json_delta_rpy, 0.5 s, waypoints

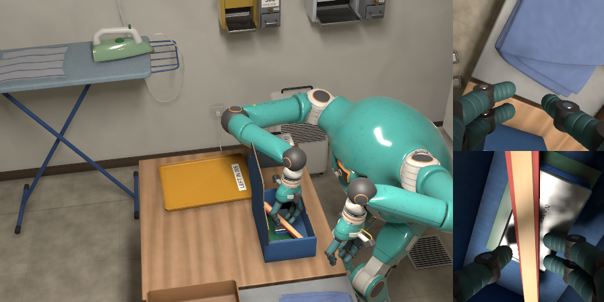R 439 8 860, 15 0 -99, -99 1 -15, 28, tips 0 -24 145, 12 22 146, -12 21 146. L 482 301 972, 17 -6 -98, 99 0 17, 24, tips 0 21 145, 12 -20 146, -12 -20 146. Base. Camera 1303 1065 2197, -42 -67 -61, -83 56 -4

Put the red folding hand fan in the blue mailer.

{"right": {"position": {"x": 0.0, "y": 0.0, "z": 24.1}, "rotation": {"roll": 0.4, "pitch": 0.5, "yaw": -0.3}, "grip": 0.24, "thumb": {"thumb_x": 0.0, "thumb_y": -0.9, "thumb_z": -0.1}, "index": {"index_x": 0.0, "index_y": 2.5, "index_z": 0.0}, "middle": {"middle_x": 0.0, "middle_y": 1.8, "middle_z": 0.1}}, "left": {"position": {"x": 0.0, "y": 0.2, "z": 0.3}, "thumb": {"thumb_x": 0.0, "thumb_y": 1.1, "thumb_z": -1.2}, "index": {"index_x": 0.0, "index_y": -0.3, "index_z": -0.3}, "middle": {"middle_x": 0.0, "middle_y": -0.3, "middle_z": -0.2}}, "base": {"forward": -0.1, "left": -0.2, "turn_left": 0.0}}
